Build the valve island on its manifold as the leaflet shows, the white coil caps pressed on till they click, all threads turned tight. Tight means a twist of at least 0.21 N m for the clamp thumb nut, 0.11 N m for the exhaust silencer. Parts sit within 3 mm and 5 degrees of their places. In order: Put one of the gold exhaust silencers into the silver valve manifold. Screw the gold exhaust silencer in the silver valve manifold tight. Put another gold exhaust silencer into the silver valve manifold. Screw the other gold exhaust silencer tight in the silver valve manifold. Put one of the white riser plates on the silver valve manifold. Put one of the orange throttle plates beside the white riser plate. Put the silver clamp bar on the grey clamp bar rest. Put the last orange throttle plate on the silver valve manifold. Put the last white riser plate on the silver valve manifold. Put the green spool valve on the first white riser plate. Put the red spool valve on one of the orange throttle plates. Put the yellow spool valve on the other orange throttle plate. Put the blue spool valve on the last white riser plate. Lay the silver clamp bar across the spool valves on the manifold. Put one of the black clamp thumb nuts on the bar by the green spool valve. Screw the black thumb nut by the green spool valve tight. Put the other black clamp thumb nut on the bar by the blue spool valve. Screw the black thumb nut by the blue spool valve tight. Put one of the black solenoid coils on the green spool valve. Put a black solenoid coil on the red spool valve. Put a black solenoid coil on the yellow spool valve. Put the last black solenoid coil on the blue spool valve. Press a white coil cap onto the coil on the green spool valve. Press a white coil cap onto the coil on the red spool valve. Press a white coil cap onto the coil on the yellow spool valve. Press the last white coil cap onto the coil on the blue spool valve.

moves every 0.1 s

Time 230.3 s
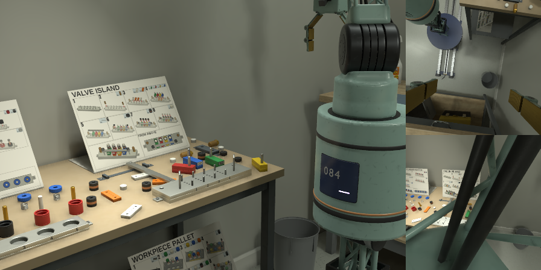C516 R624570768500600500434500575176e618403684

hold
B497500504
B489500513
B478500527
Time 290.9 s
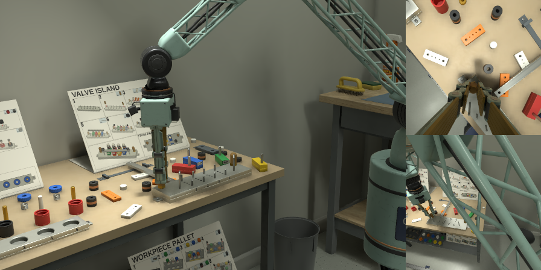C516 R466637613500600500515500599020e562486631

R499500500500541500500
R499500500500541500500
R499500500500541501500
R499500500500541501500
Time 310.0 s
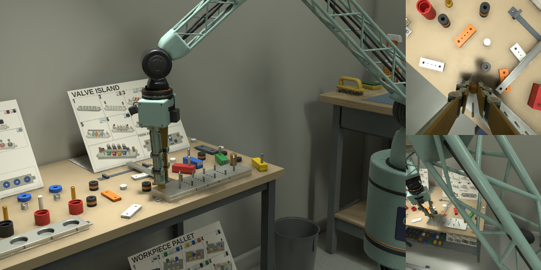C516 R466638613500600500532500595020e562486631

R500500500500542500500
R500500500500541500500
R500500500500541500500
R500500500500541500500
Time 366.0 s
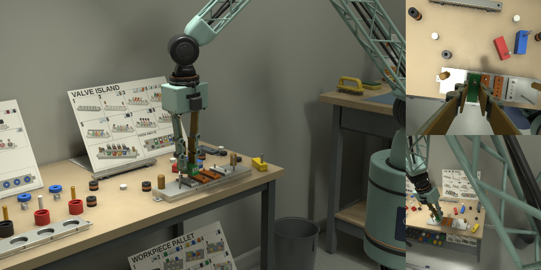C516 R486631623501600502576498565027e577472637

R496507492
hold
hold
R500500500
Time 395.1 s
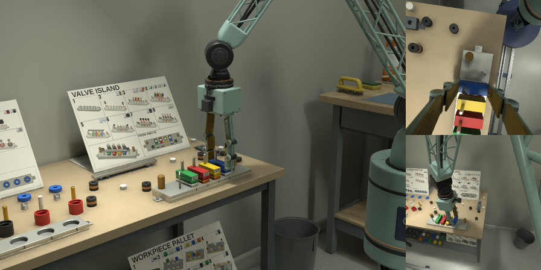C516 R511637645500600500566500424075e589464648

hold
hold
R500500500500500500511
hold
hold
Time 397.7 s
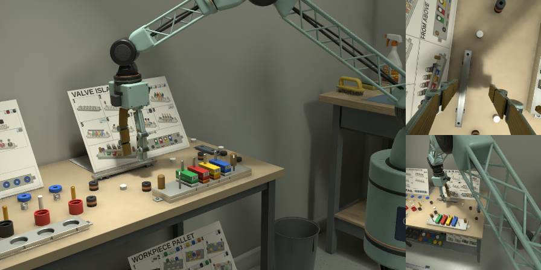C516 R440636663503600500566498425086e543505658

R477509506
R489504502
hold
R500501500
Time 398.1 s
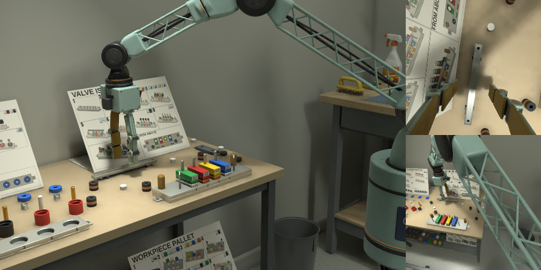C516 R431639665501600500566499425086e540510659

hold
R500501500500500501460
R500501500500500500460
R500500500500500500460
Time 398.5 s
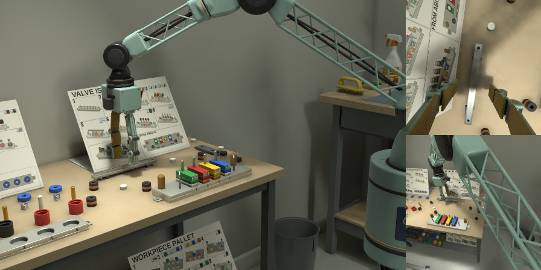C516 R431639665500600500566500425082e540509659

R500500500500500500460
R500500500500500500469
hold
hold
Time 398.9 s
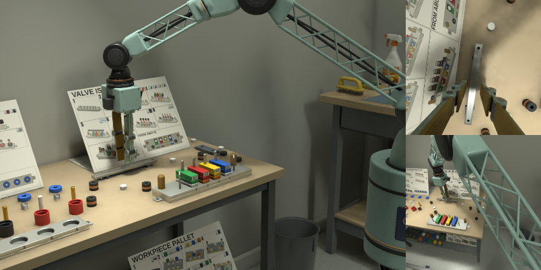C516 R431639665500600500566500425038e540509659

hold
R500502500
R500508500
R500514500
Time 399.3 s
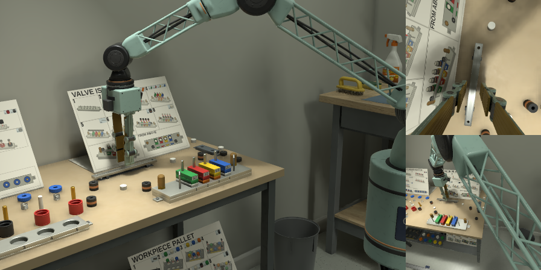C516 R431641665500600500566500425038e540510659

R500516500
R500513500
hold
hold
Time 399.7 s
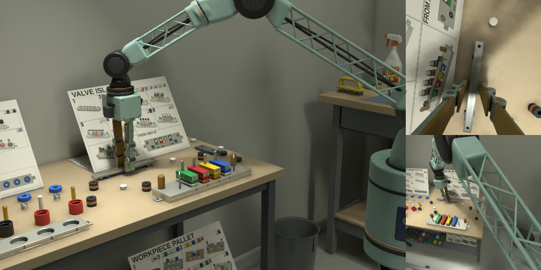C516 R431646665500600500566500425038e538512659

hold
hold
R500500500500500501462
hold
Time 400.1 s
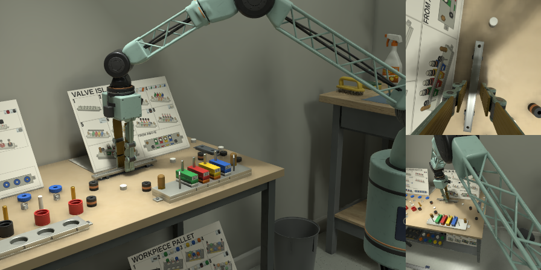C516 R431645665499600500566501425036e539511659

R500500500
hold
hold
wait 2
R503496499
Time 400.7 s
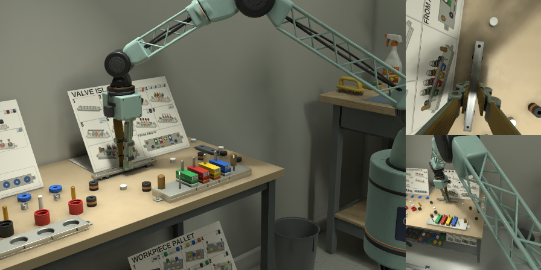C516 R431645665499600500566501425021e539511659

R507489496
R521483489
R536481482
R547479477
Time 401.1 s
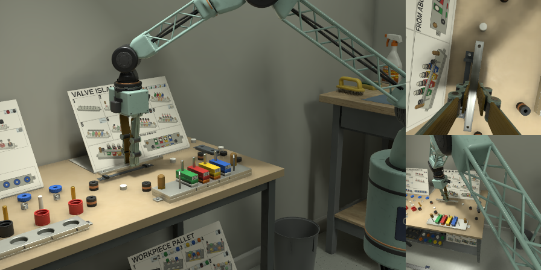C516 R440640661498600500566501424021e546501657

R551478474
R552478474
R552478474
R552478474
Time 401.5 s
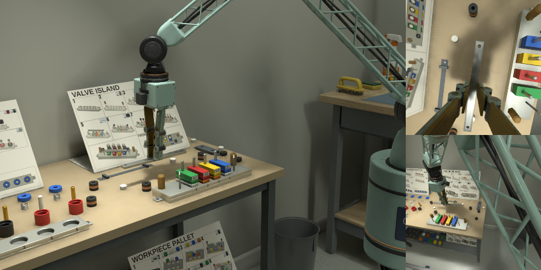C516 R461631650496600501566503425021e563483651

R552479474
R552479474
R552479474
R552480474
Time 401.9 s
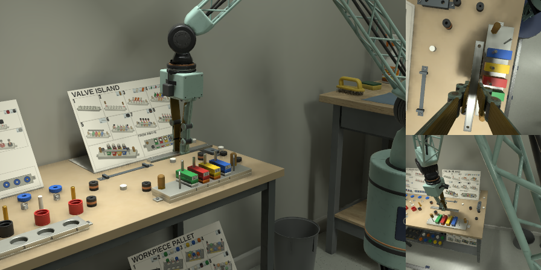C516 R483623639497600501566503425021e581468646

R551484475
R540499480
R526516487
R511522494
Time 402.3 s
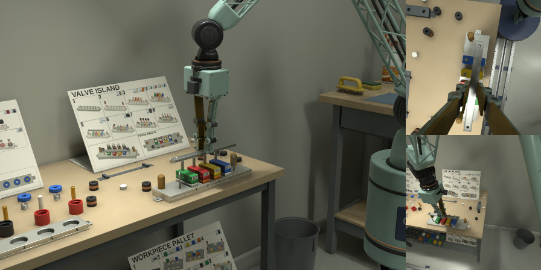C516 R501622631497600501566503425021e593462642

R504516498
R500507500
hold
hold
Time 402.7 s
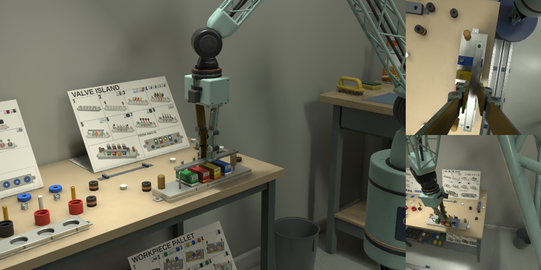C516 R501626630499600500566501425021e590463641

hold
hold
R500500500500500499500
R501502499
R500504499499501499500
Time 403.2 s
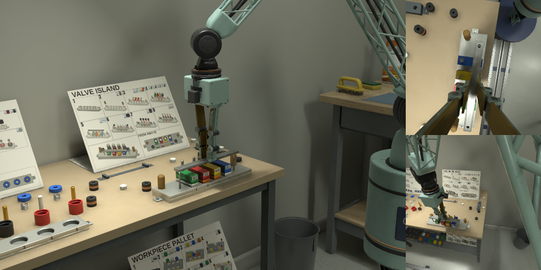C516 R502627630500600500566500425021e589464641

R500504499
R500505500
R501505500
R500506500
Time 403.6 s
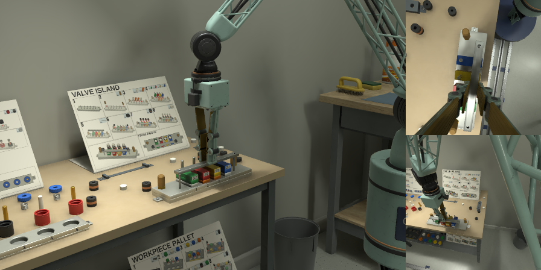C516 R502629630501600499565499424021e588465641

R500505500
R500505500
R500505500
R501505500
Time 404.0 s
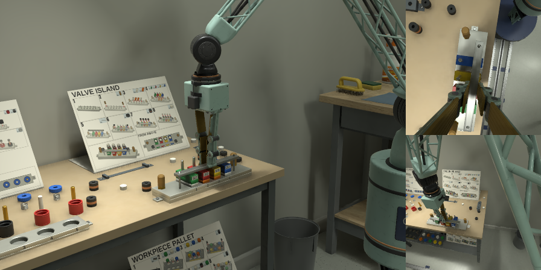C516 R502631630501600499565499424021e586465641

R500505500
R500503500
hold
hold
R500500500500500500523
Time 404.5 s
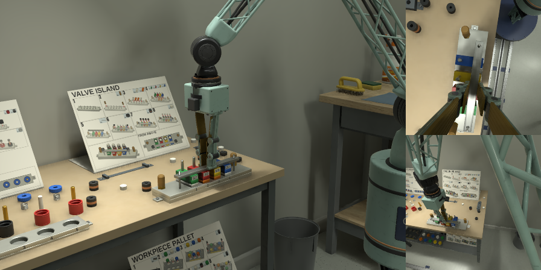C516 R502633630500600499565499424021e585466641

hold
hold
hold
hold
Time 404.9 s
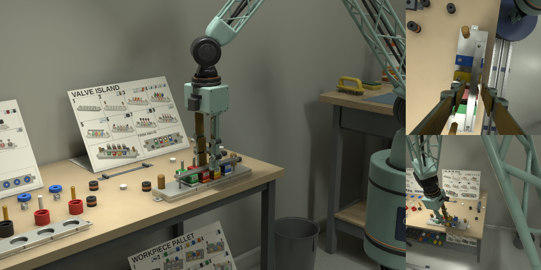C516 R502633630500600499565499424044e585466641

hold
R500497500
R500489500
R502479503500499500500
R506469512500497500500
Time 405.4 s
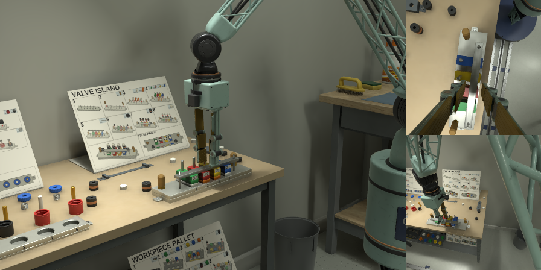C516 R502630630500600499565499424044e588464642

R509469518500490500500
R508480517500476500500
R507494514500465499500
R507501516501461499500
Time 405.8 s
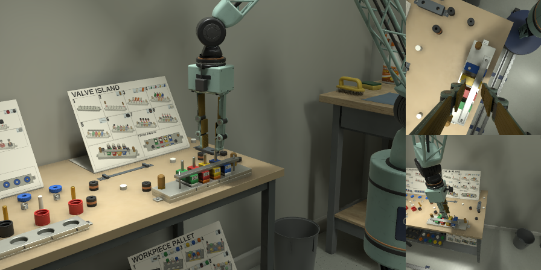C516 R505619637500600499586500448044e596459646

R509501519501461499500
R510502522501462500500
R510503524501462500500
R512503524501462500500
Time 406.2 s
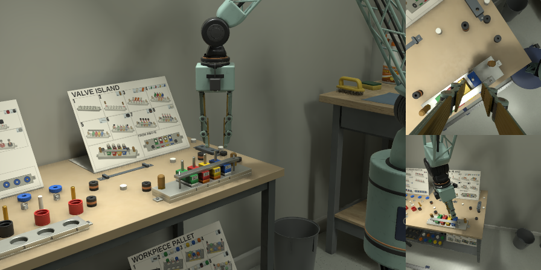C516 R509620646500600499600500503044e598458650

R511503525501462500500
R512502525501462499500
R511503524501462499500
R511503524501462500500
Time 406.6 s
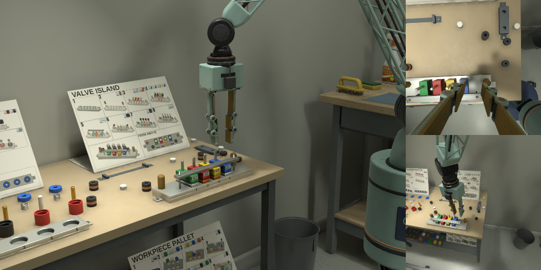C516 R513621655500600500587500550044e601457654

R511503524501463500500
R511502523501464500500
R510502523501464500500
R511503524501464499500
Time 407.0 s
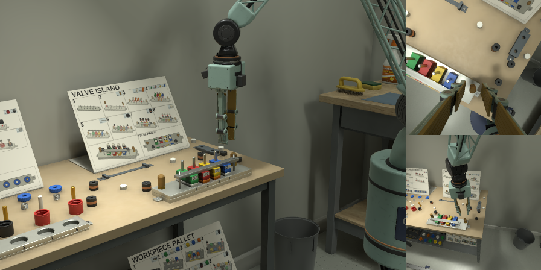C516 R518623666499600499542501591044e603456659

R511503524501464499500
R510503523501463500500
R511502522502463500500
R510503520502464500500
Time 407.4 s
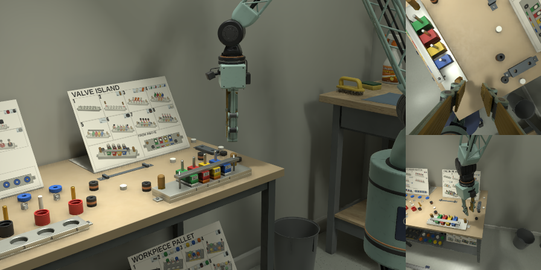C516 R523624676500600499488501599044e605455664

R508504517501463500500
R506506515501464500500
R507512516501471499500
R509520518501480499500
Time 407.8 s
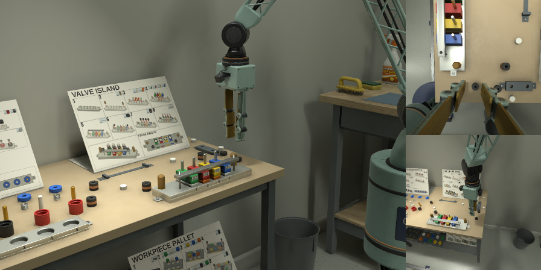C516 R526627683500600499442500581044e605456667

R507528514501490500500
R504530508
R501525503501500500500
R500516501
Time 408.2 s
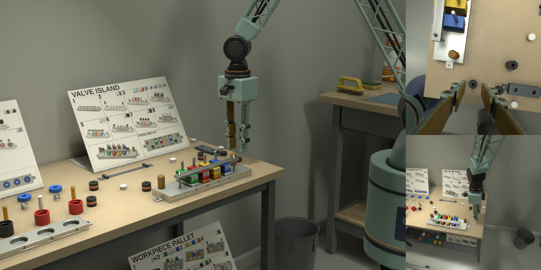C516 R528637687500600499435500576044e597460671

R500506499
hold
R500500500
hold
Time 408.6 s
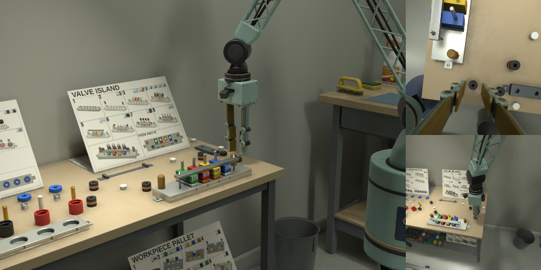C516 R528640687500600500435500576044e596460671

hold
R501503500
R501507500
R501513500
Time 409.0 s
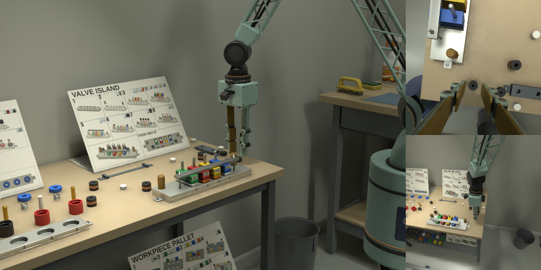C516 R528642687500600500435500576044e595461671

R501516500
R500514500
R500509500
hold
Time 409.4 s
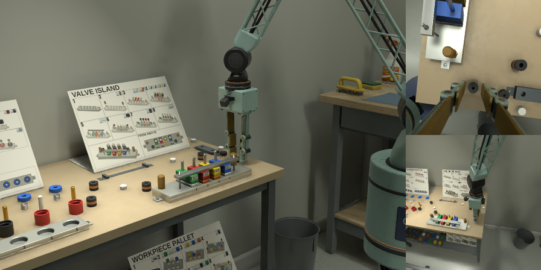C516 R528647687500600500435500576044e591464672

hold
hold
hold
R500501500500500500460
R500500500500500500460
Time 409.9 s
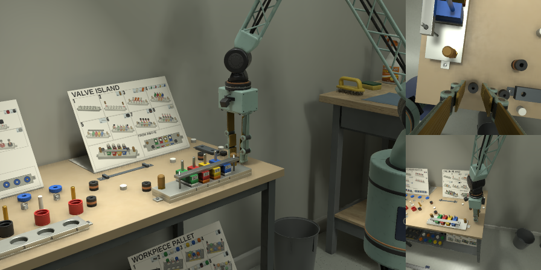C516 R528647687500600500435500576044e591464672

R500500500500500500460
hold
R500500500500500500466
hold
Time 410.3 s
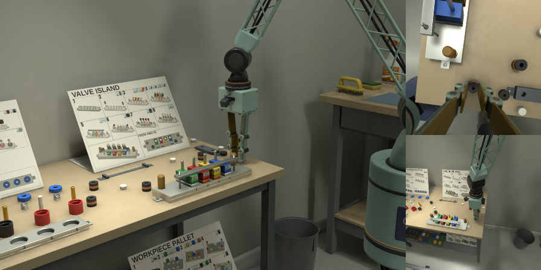C516 R528647687500600500435500576027e591464672

R500499500
R500492500
R500481499
R499463498
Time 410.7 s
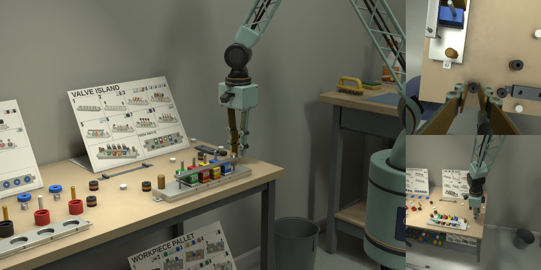C516 R528644687500600500435500576027e594462672

R498450496500498500500
R493452488500491499500
R486465478500483499500
R479481468500472499500
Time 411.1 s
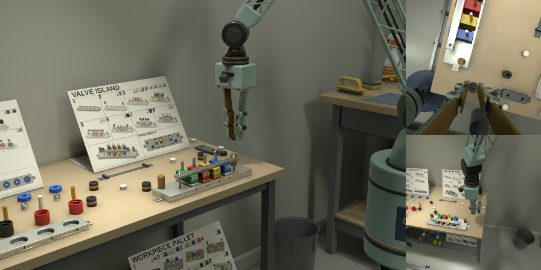C516 R525625682499600501426499567027e606455666

R475490462500463499500
R472496458499459500500
R470497455499459500500
R471497454498459500500
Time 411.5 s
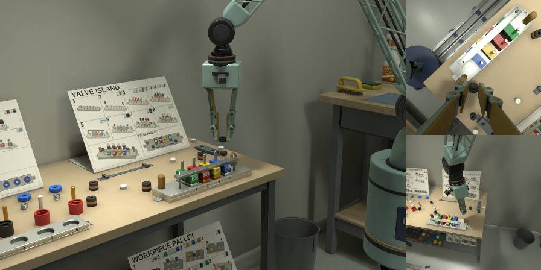C516 R513621663501600502400500509027e601457658

R470498453498459500500
R470497453498459501500
R470497453498459501500
R470497454498459501500
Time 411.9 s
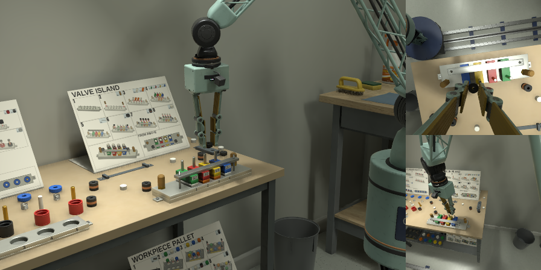C516 R502620646501600502409502458027e593461648

R469497454497459501500
R470497453498459501500
R470497454498459501500
R472498456498459501500
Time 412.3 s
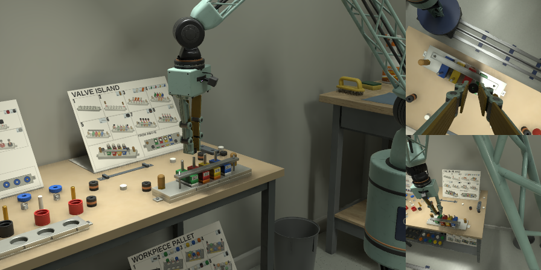C516 R488618624501600502456502410027e585466639

R475500461498461501500
R479509469498470501500
R485518478499482501500
R491520488498492501500
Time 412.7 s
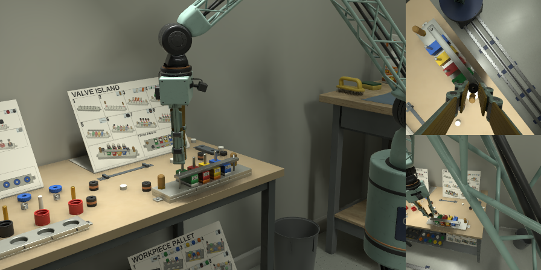C516 R481623612501600501492501400027e577473632

R497515495
R500507500
hold
hold
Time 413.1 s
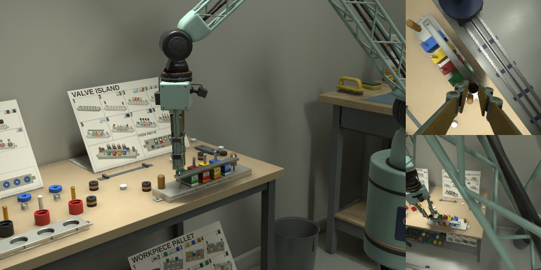C516 R480625612500600500493500400027e576474632

hold
hold
R500501500
R500502500501500500500
R500504500
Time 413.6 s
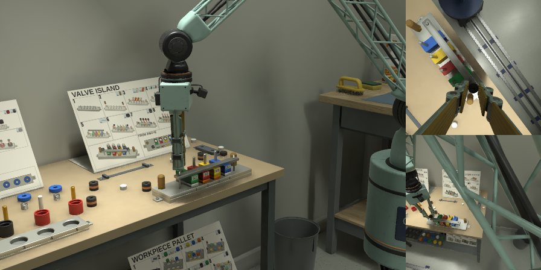C516 R480626612500600500493500400027e576474632

R500505500
R500505500
R500505500
R499505500
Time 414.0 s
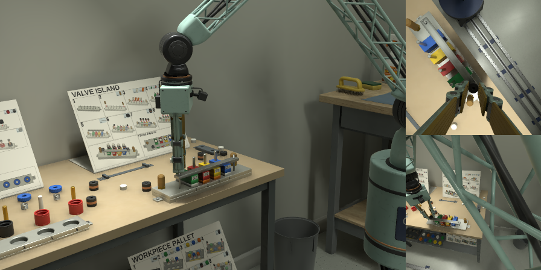C516 R480628612500600501493501400027e575475631

R499505500
R500504500
hold
R500501500
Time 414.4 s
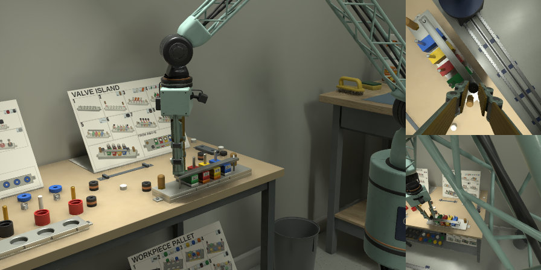C516 R480629612500600501493501400027e574475631

hold
hold
R500501500500517500500
R500501500500534500500
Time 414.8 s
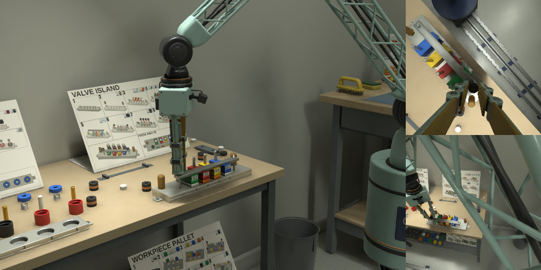C516 R480629612500600501484501401027e574475631

R500501500500541500500
R500501500500541500500
R500501500500541500500
R500501500500542500500
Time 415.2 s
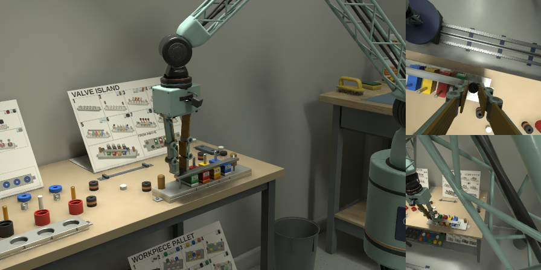C516 R480629612500600501425501434027e574476631

R500501500500541500500
R500501500500541501500
R500501500500541501500
R499501499500541500500
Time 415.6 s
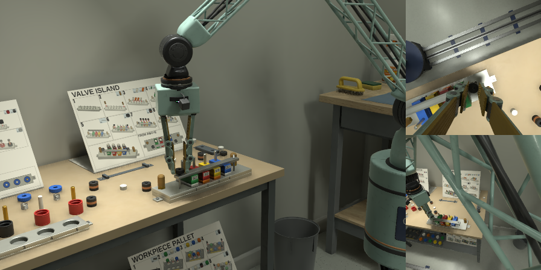C516 R480629612500600501402500481027e574476631

R499501500500541500500
R499501500500541501500
R499501500500541501500
R499501499500541501500
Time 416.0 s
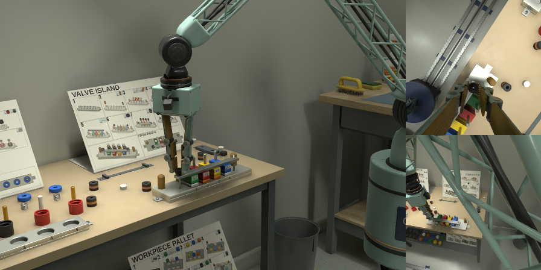C516 R480629612501600501412500547027e574476631

R499501500500542501500
R499501500500542501500
R499501500500541501500
R499501500500541501500
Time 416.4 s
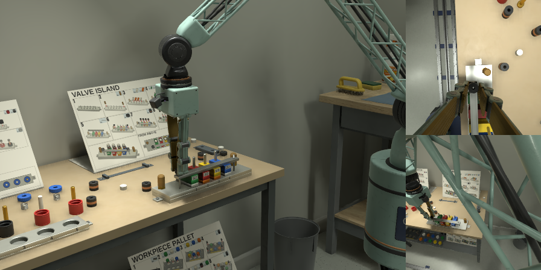C516 R480629612501600500455500590027e574476631

R499501500500541501500
R499501500501541501500
R499501500501541501500
R499501500500541500500
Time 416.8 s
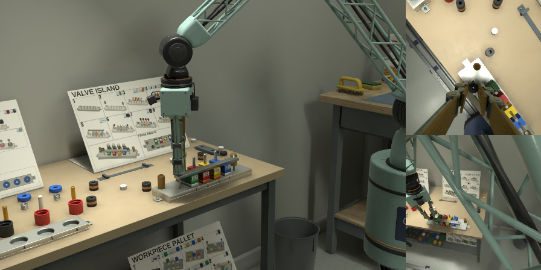C516 R481629612500600501515499599027e574476631

R499501500500541500500
R499501500500541501500
R499501500501541501500
R499501500500541501500
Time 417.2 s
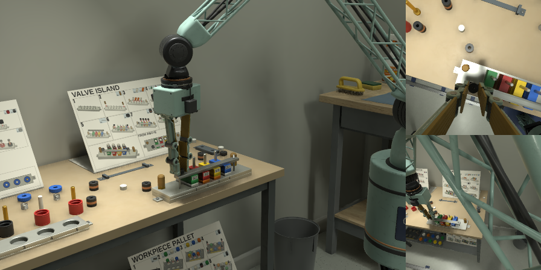C516 R480629611500600501569499573027e574476631

R499501500500541500500
R499501501500541501500
R499501501500541501500
R499501501500541501500
